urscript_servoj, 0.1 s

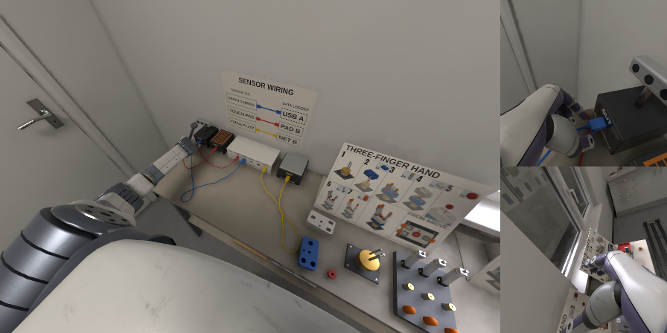R joints 11 147 17 141 -97 75 6, 431 -340 552, 86 -6 -50, -12 -99 -9, 96, tips 15 -12 123, 21 106 124, 4 106 125, -13 107 122, -28 104 102. L joints 17 46 -16 69 2 -48 119, 611 597 49, 64 -3 -77, -5 -100 0, 13, tips 15 -27 124, 15 -67 126, 6 -43 74, -10 -40 66, -21 -39 60. Torso joints 759. Base. Head 25 50. Camera 120 33 686, 58 27 -77, 43 -90 0
servoj([0.1992, 2.5594, 0.2974, 2.4612, -1.6882, 1.3176, 0.1034]) # right
rq_move(0) # right
set_thumb([0.015, -0.012, 0.123]) # right
set_index([0.021, 0.106, 0.124]) # right
set_middle([0.004, 0.106, 0.125]) # right
set_ring([-0.013, 0.107, 0.122]) # right
set_little([-0.028, 0.104, 0.102]) # right
servoj([0.2890, 0.7967, -0.2852, 1.2123, 0.0354, -0.8339, 2.0777]) # left
rq_move(220) # left
set_thumb([0.015, -0.027, 0.124]) # left
set_index([0.015, -0.067, 0.126]) # left
set_middle([0.006, -0.043, 0.074]) # left
set_ring([-0.010, -0.040, 0.066]) # left
set_little([-0.021, -0.039, 0.060]) # left
set_torso([0.759])
set_base([0.000, 0.000, 0.0000])
set_head([0.4405, 0.8808])

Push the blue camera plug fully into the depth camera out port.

servoj([0.2023, 2.5589, 0.2974, 2.4631, -1.6870, 1.3184, 0.1030]) # right
servoj([0.1874, 0.8867, -0.2223, 1.3903, 0.1054, -0.9234, 2.0785]) # left
rq_move(176) # left
set_thumb([0.015, -0.012, 0.124]) # left
set_index([0.015, -0.082, 0.126]) # left
set_middle([0.006, -0.044, 0.074]) # left
set_base([0.000, 0.000, 0.0001])
